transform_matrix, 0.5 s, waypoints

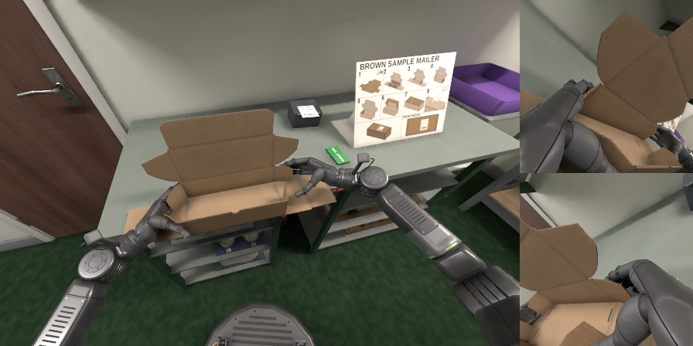R 484 -64 903, -32 91 -27, 94 33 1, 96, tips 16 -14 120, 21 96 126, 4 99 126, -12 102 122, -28 98 105. L 373 212 894, 29 -95 -4, -96 -29 -2, 96, tips 21 35 110, 20 -129 107, 4 -131 108, -12 -131 105, -31 -125 84. Base. Head 3 45. Camera 97 4 1358, 66 4 -75, 6 -100 0
right matrix: -0.096 0.944 -0.316 0.484 0.257 0.330 0.908 -0.064 0.962 0.006 -0.274 0.903; gripper: 0.096; thumb: 0.016 -0.014 0.120; index: 0.021 0.096 0.126; middle: 0.004 0.099 0.126; ring: -0.012 0.102 0.122; little: -0.028 0.098 0.105
left matrix: -0.006 -0.955 0.295 0.373 -0.045 -0.294 -0.955 0.212 0.999 -0.019 -0.042 0.894; gripper: 0.096; thumb: 0.021 0.035 0.110; index: 0.020 -0.129 0.107; middle: 0.004 -0.131 0.108; ring: -0.012 -0.131 0.105; little: -0.031 -0.125 0.084
base: 0.000 0.000 0.000
head: 0.055 0.790

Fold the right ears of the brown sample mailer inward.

right matrix: -0.096 0.944 -0.314 0.484 0.258 0.328 0.909 -0.063 0.961 0.006 -0.275 0.902; gripper: 0.060; thumb: 0.018 0.027 0.126; index: 0.021 0.098 0.125; middle: 0.004 0.097 0.125; ring: -0.012 0.101 0.121; little: -0.028 0.097 0.106
left matrix: 0.004 -0.951 0.309 0.373 0.004 -0.309 -0.951 0.210 1.000 0.005 0.003 0.888; thumb: 0.021 0.035 0.111; index: 0.020 -0.126 0.109; ring: -0.013 -0.131 0.104; little: -0.031 -0.126 0.083
